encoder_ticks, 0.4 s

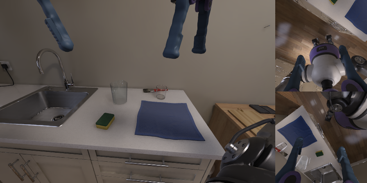R joints 18 140 29 108 -23 109 -144, 231 -297 401, 0 0 -100, 0 100 0, 100. L joints 157 2 -106 72 -23 102 -112, 307 -32 416, 0 0 -100, 0 -100 0, 100. Torso joints 210. Camera 110 -59 421, 69 -58 -44, -64 -77 0
2256,3643,2380,3273,1781,3286,406,100,3837,2070,845,2868,1788,3210,773,100,210

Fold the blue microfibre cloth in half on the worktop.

2265,3636,2369,3268,1770,3285,417,100,3837,2069,845,2867,1788,3210,773,100,210
